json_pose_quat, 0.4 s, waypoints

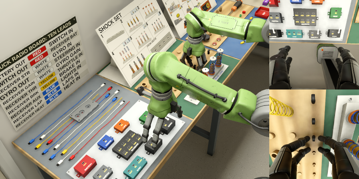R 611 -140 21, 0 0 -100, -100 -2 0, 21, tips 19 -18 146, 18 19 147, -18 18 146, -18 -18 147. L 472 311 152, 0 0 -100, 0 -100 0, 126, tips 18 74 147, 18 -74 147, -18 -74 147, -18 74 147. Base. Camera 117 815 910, 49 -54 -69, -79 -61 -8
{"right": {"position": [0.611, -0.140, 0.021], "rotation": [0.000, 0.713, -0.701, 0.000], "gripper": 0.021, "thumb": [0.019, -0.018, 0.146], "index": [0.018, 0.019, 0.147], "middle": [-0.018, 0.018, 0.146], "ring": [-0.018, -0.018, 0.147]}, "left": {"position": [0.472, 0.311, 0.152], "rotation": [0.001, 1.000, 0.000, 0.000], "gripper": 0.126, "thumb": [0.018, 0.074, 0.147], "index": [0.018, -0.074, 0.147], "middle": [-0.018, -0.074, 0.147], "ring": [-0.018, 0.074, 0.147]}, "base": [0.000, 0.000, 0.000]}

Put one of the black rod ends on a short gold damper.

{"right": {"gripper": 0.010, "thumb": [0.019, -0.013, 0.146], "index": [0.018, 0.012, 0.147], "middle": [-0.018, 0.012, 0.146], "ring": [-0.018, -0.011, 0.147]}}
